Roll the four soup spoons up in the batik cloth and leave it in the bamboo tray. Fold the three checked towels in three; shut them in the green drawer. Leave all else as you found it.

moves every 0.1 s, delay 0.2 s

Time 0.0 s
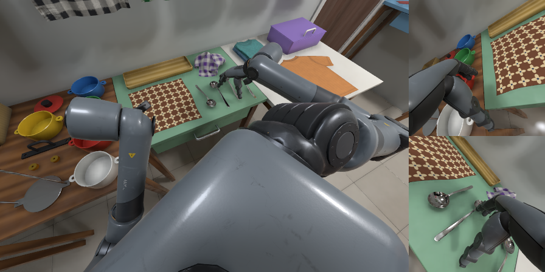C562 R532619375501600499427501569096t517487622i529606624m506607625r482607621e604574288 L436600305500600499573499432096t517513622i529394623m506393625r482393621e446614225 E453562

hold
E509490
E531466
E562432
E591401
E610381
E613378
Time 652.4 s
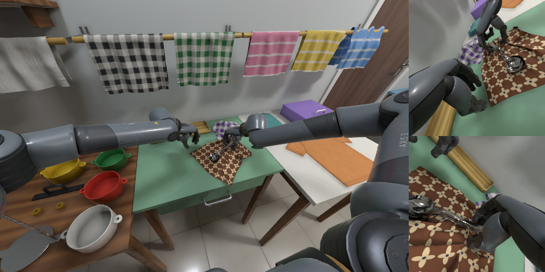C540 R538626384499600502450498587039t517519624i526574625m506575625r487540566e600533303 L485616372504600504432506427031t517477624i526430625m506430625r487460566e413545286 E483540

R498500503i500502500
R498500503t500498500i500502500m500502500
R498499503t501498500i500502500m500502500
R498499503
R498499502
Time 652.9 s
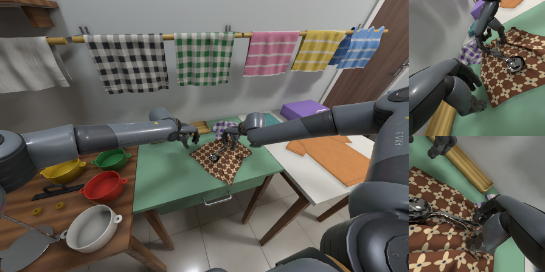C540 R537626386499600502450498587045t516516624i526577625m506578625r487540566e599533304 L485616372504600504432506427031t517477624i526430625m506430625r487460566e412545286 E483540

hold
hold
R501500500t500501500
hold
hold
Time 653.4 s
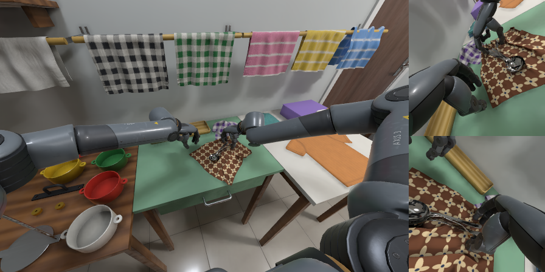C540 R537626387499600502450498587048t517514624i526578625m506579625r487540566e598533305 L485616372504600504432506427031t517477624i526430625m506430625r487460566e412545286 E483540

R500500500
hold
R500498500
R500492500
R500485500500499500500i500499500m500499500
R501479501500497500500
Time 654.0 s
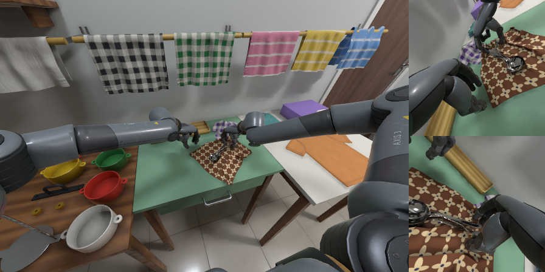C540 R537625387499600502450498587047t517515624i526578625m506579625r487540566e598533305 L485616372504600504432506427031t517477624i526430625m506430625r487460566e412545286 E483540

R504478504500493500500e502491494
R510483509501489500500t500505500i500498500m500498500r500500499e501495497
R514489513501486500500t499503500i500497500m500497500r500500501
R513494514501484500500t500503500i500498500r500499500
R510498511500483501500t499500500r500500501
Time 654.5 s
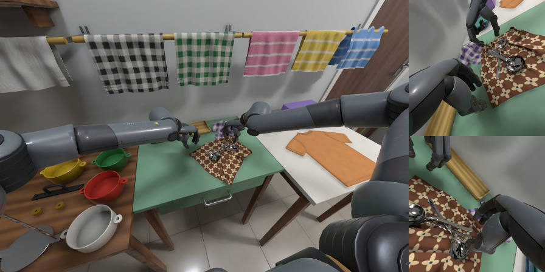C540 R539616389498600502442497582045t517516624i526577625m506577625r487540566e599529302 L485616372504600504432506427031t517477624i526430625m506430625r487460566e413545286 E483540

R509500509500484501500t500502500i500499500m500499500
R508500509500484501500t500506499i500497500m500497499r500501498
R508500508500484501500t500502500m500498500r500500499
R508501508501484501500t500503500m500498500
R507501508501484500500t500499500m500500501
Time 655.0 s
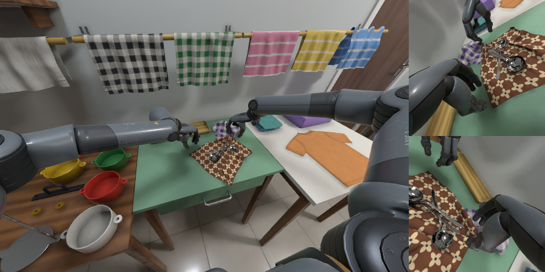C540 R545615395497600502421496561037t517521624i526574625m506574625r487541566e598534305 L485616372504600504432506427031t517477624i526430625m506430625r487460566e412545286 E483540

R506502507500484500500t500502500i500498500m500499500
R505502507500484501500t500499500i500499500r500500501
R505503506500485501500t500502500i500499500m500498499
R504503504501486501500t500500501m500499500
R502503503501488501500t500502500i500499500m500499500
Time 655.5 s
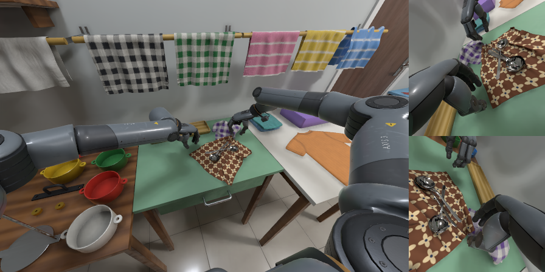C540 R549615398495600501406495534033t517523624i526571625m506572625r487540566e593543311 L485616372504600504432506427031t517477624i526430625m506430625r487460566e412545286 E483540

R501502502500491500500t500501500
R501502501500494500500t500500499
R500501501500497500500t500499500
hold
hold
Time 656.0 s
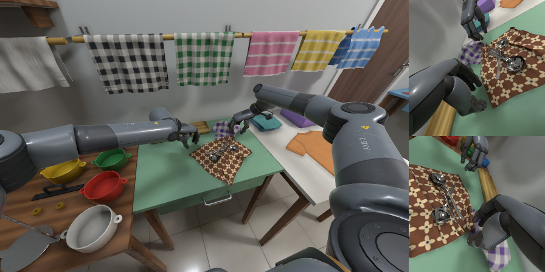C540 R550617400494600501401494515030t517524624i526570625m506571625r487540567e587548316 L485616372504600504432506427031t517477624i526430625m506430625r487460566e413545285 E483540

hold
hold
R504500492 L501500500
R509499484500499500500e516490489 L503501500500499500500t500499500i500501500m500501500
R514499475500497500500e522487482 L505502500500497500500
R516498468500496500500e527488478 L506503500500496500500e506497503
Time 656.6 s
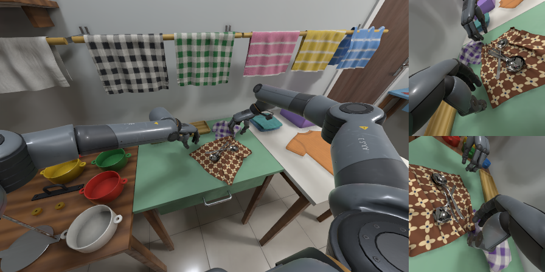C540 R550617399494600501401494514031t517523624i526570625m506571625r487540567e589548315 L485616372504600504432506427031t517477624i526430625m506430625r487460566e413545285 E483540

R518499465500496500500e528488474 L506506501500496500500t500499500
R518501465500496500500e525490475 L506509501500496500500
R516507468499497500500e520493477 L506515500500497500500
R514512472499497500500e515497482 L505517500501498500500
R509515481e508499490 L504515500
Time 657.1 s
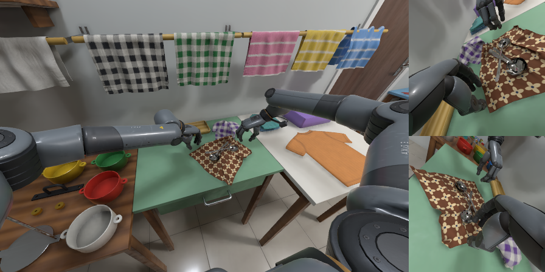C540 R559617382494600501401494508031t517523624i526570625m506571625r487540567e602541303 L488619373504600504436505423029t517476624i526431625m506431625r487460566e415545287 E483540

R504512490 L502510500500499500500
R502507496 L500505500
hold
hold
hold
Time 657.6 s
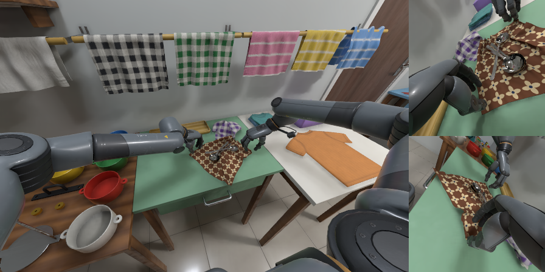C540 R563623373494600500400494505031t517523624i526570625m506571624r487540567e606540298 L490626373504600504438506421028t517476624i526431625m506431625r487460566e417549288 E483540

R499502501 L500502499
R499505502 L500504499
R499508502 L501506499
R499509503 L501507499
R499510503 L501508499
R500510502 L500508499
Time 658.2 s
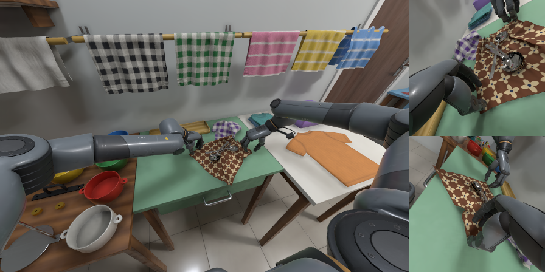C540 R563625374494600500400494505031t517523624i526570625m506571624r487540567e606541299 L490627372504600504438506421028t517476624i526431625m506431625r487460566e417550288 E483540

R500508502 L500507499
R499505502 L500504500
hold
L500502500
R500502500t500501500
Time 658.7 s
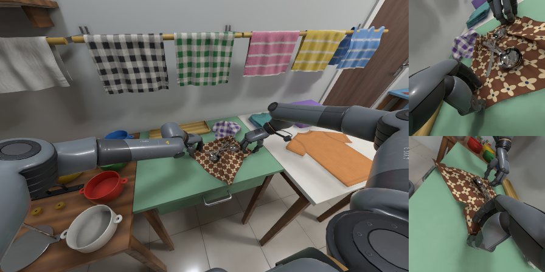C540 R563629376494600500400494505031t517523624i526570625m506571624r487540567e604544301 L490631372504600504438506422028t517476624i526431625m506431625r487460566e418552288 E483540

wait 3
R500503500 L500503500
R500504500 L500504500
Rt499501499
L500504501
hold
hold
Rt500502500i500497500m500497500 L500505501t501498500i500502500m500502500
R500503500500500501500i500499500m500499500 Lt501494499i500503499m500503499
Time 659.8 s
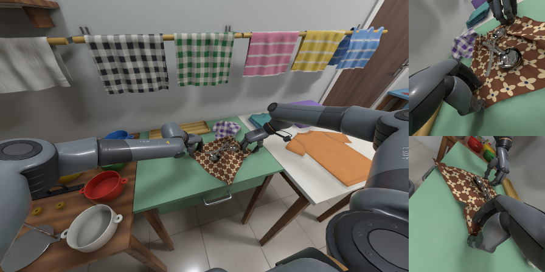C540 R563629376495600501400495505031t517523623i526570625m506571624r487540567e604544302 L490631372503600504438506422028t516475623i526431625m506431625r487460566e418552289 E483540

R501504500t501509499i500496499m500496499r500500498 L501505502t502487497i500506498m500506498r500500497
R501504500t502517496i499492498m500493497r500500497 L502505503t502479494i499510497m500509496
R501504500t502525493i499488497m500489496r500500497 L502504504t502479493i499510497m500510496r500500497
R502503500t502520494i499490498m500490497r500500497 L502502503i499508498m500508498r500500497
R502501500i499493498m500493498r500500497 L501502502t501492497i500506499m500505499r500500497
R501502500t501506498i500494498m500494499r500500497 Lt501493498m500503500r500500497
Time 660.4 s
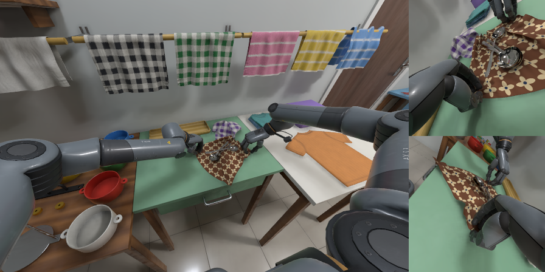C540 R563630375494600501400494505006t518539619i525561623m506562622r487540564e604544301 L491632373504600504438505422000t518456618i525441622m506441621r487460563e419553289 E483540

R500503500t500502500i500495499m500497500r500500497 L500503501t501495499i500505499m500501500r500500497
Rt500499501i500497500m500499501r500500497 L500504501t500499501i500503500m500500501
R500504501t500496503i500498501m500501502 Lt500502502i500502501m500499502r500499498
Rt499494503i500499501m500502502r500501498 L500505500t500504502i500501501m500498502
Rt499494503i500500501m500502502 Lt500504502r500499499
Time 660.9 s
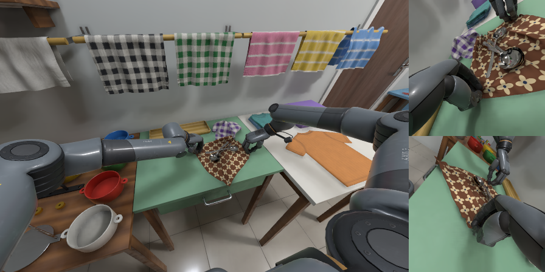C540 R564630376494600501400494506000t518546618i524556622m506555621r487540559e604545302 L491632374504600505438506422000t518456619i525442623m506444621r487460559e420554289 E483540

Rt500495502r500502499 Lt500504502r500499500
Rt500495502i500502501r500501501 Lt500505502i500499501m500499501r500500502
Rt500494502m500502501r500500502 L500506500r500500503
Rr500499503 Lt500506502r500501503
R501506500t499494502r500499504 Lt500505501r500501503
R501505500t500501500i500499500m500498500 L500506500t500498499i500502499m500503499
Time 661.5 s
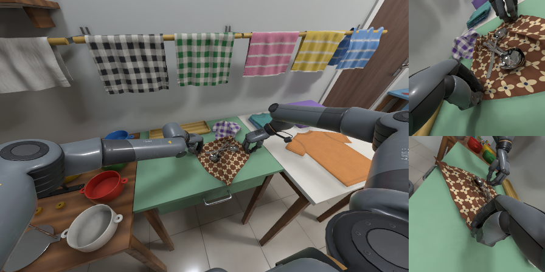C540 R564630376493600501400493506000t518541621i524555623m506556623r487542558e604545302 L492631374504600505438507422000t517459621i524443624m506442624r487458559e420554290 E483540

Rt501509497i500494498m500494498r500500501 L500505500t501489496i499507498m500507497
R501504500t502517493i499490496m500491496r500501498 L500504500t502482492i499510496m500510495r500499498
R501503500t502516493m500492496 Lr500500497
Rr500500497 Lt503483493i499511496r500500497
Ri499491497m500493497r500501497 L500503500r500499497
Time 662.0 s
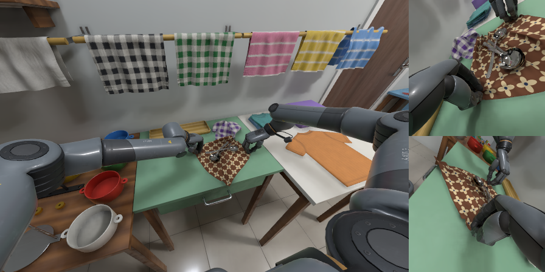C540 R564630376493600501400493506000t518545620i524553623m506553622r487541561e604545302 L492631374504600505438506422000t517458621i524444624m506447622r487459562e420554289 E483540

Lt503483493m500507497r500499498
Rt502515493r500501498 L500503500t503482492r500499498
Ri499490496m500492496 Lr500499499
Li499512495
hold
Rt503516493
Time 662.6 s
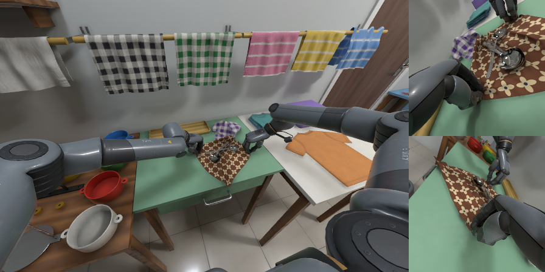C540 R564630376493600501400493506000t517545621i524553624m506552622r486543557e605545302 L492631374504600505438506422000t517457621i524443624m506447622r486457557e419553289 E483540

hold
hold
hold
hold
Ri499489496
hold
hold
Rm500492496
Rt503517492
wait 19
R501501500 L499500500
R501498498 L498498500
R501496493500503500500 L496497501500502500500
R501495488500505500500m500491496 L495496502500504500500
R500496484500505500500 L494496501500504500500
R498498483500505500500 L495498501500503500500
R498499484500504500500i499489495 L495500502500503500500
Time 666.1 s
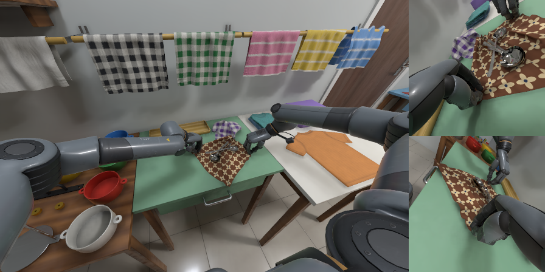C540 R564629372494600501401494509000t517545621i524553624m506552623r486543557e607542298 L490630374504600504436506423000t517457621i524443624m506447622r486457557e419552288 E483540

R498499485500504500500 L495501502500503500500
R498500484500504500500 L495500501500503500500
R497500483499504500500 L495499501500502500500
R496499484499504500500i499488495 L495499501500502500500
R496499485500504500500 L495500501500503500500
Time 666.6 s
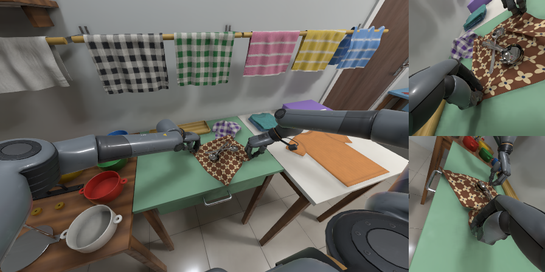C540 R563628364494600502402494518000t517545621i524553624m506551623r486543557e612538290 L487630374504600504432506427000t517457621i524443624m506447622r486457557e418553288 E483540

R496500485500504500500 L495501501500503500500
R496500484500504500500 L495500501500503500500
R495500484500504500500 L495500501500503500500
R494500485500505500500 L495500501500503500500
R494500486500505500500 L496500501500503500500
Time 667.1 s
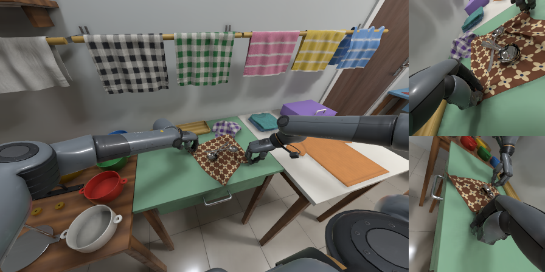C540 R561628356494600502403494525000t517545620i524554624m506551623r486543557e614535283 L485630375505600504428506431000t517457621i524443624m506447622r486457557e417554288 E483540

R493499485500504500500 L495500501500503500500
R493500485500504500500 L495500501500503500500
R493500486500505500500 L495500500
R493500487500504500500 L496500500500502500500
R493500489500503500500 L497499501500502500500
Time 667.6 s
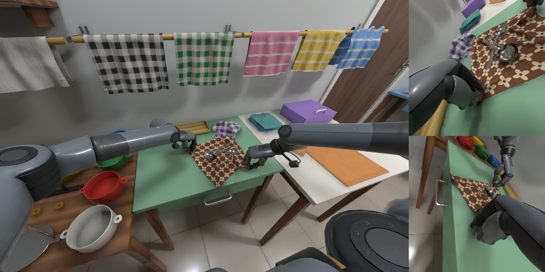C540 R557628348494600502406494533000t517546620i524554624m506551623r486543557e616532276 L482630376505600504424506435000t517457621i524443624m506447622r486457557e416556287 E483540

R494500492500503500500 L498500501500502500500
R496499494 L498501500
hold
R499500499
hold
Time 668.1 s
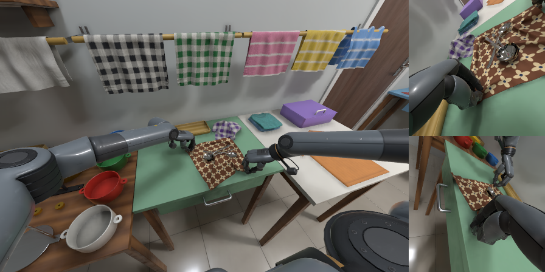C540 R554628343494600503408494539000t517546620i524554624m506551623r486543557e617531273 L481630376505600504422506437000t517457621i524443624m506447622r486457557e416557287 E483540

hold
hold
R501494500t502516493i499488495 L499499500
R503488501t501510496i499492497m500496497r500499502 L497498500
R505481501500499500500t500496501i500501499m500504500r500497506 L494498500
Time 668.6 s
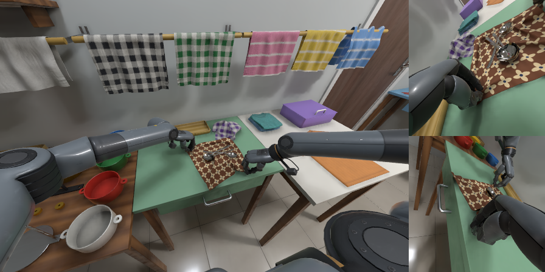C540 R554628342494600503408494539000t517546620i524554624m506551623r486543557e617531273 L480630376505600504422506437000t517457621i524443624m506447622r486457557e416557287 E483540

R506477503500497500500t499491503i500504500m500506501r500499506 L492498500
R503477508500496500500t500484503i501509501m500512502r500499506 L489498500
R498481514499496500500t500492502i500504501m500505501r500500505 L487499500e493497496
R494488520499496500500t500491500i501507500m500507500 L488500499e495498499
R493493524500497500500t500498500i500502500m500501500r500500502 L491500499e496499499
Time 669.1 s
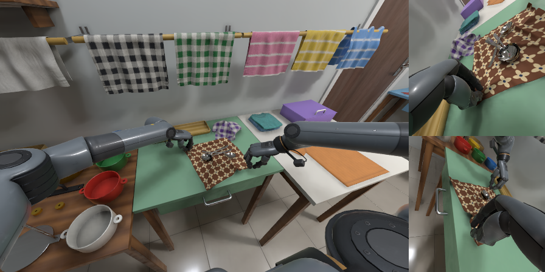C540 R556618344494600503407493536005t517537623i525559624m506558624r487541563e617529269 L477629376505600504422506437000t517457621i524443624m506447622r486457557e414557286 E483540

R492495526500498500500t500494500i501506500m500505500 L492500500
R492496526500498500500t500498500i500502500m500502500 L493499499
R492497526500498500500t500496500i500504500m500504500 L493500499
R492497526501498500500t500498500i500502500 L493500499
R492498526501498500500t500496500i500503500m500503500 L493500499
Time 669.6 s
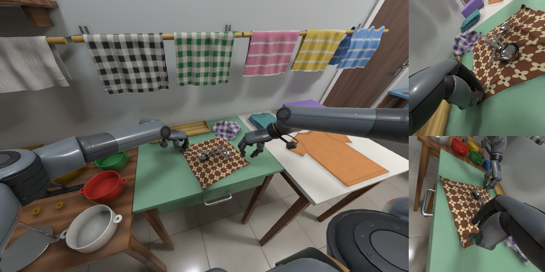C540 R552614357494600501405494531021t517528624i525566625m506565624r487541567e615532280 L472629376505600504422506437000t517457621i524443624m506447622r486457557e411556285 E483540

R492498525500498500500m500502500e489504522 L492500499
R491499525500498500500i500502500m500502500 L492500499
R491499526501498500500 L491500499
R490500525501498500500m500501500 L490500499
R488500524500498500500 L489499499
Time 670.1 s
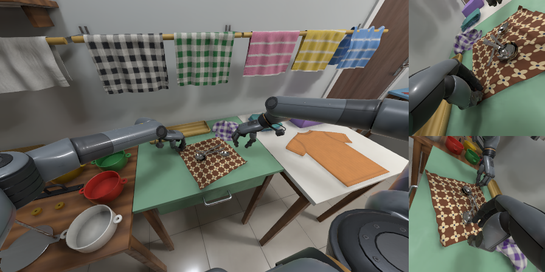C540 R548613371494600501404494527028t517524623i526569625m506569624r487540567e609536292 L468629375505600504422506437000t517457621i524443624m506447622r486457557e409557283 E483540

R486501523500498500500 L489499499
R485501523501498499500 L489500498
R484501522501498499500 L488500498499500500500
R484501521e480506520 L488500499
R485501519500499501500e481506517 L489500499
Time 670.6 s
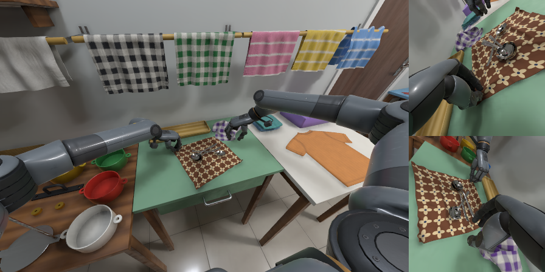C540 R542613384494600501403494523030t517524623i526570625m506570625r487541567e601541304 L462629375505600504422506437000t517457621i524443624m506447622r486457557e406557281 E483540

R486501517500498501500e482507514 L491500498
R489502512e486506511 L493500499
R492501508e490503508 L495500499
hold
R499500501
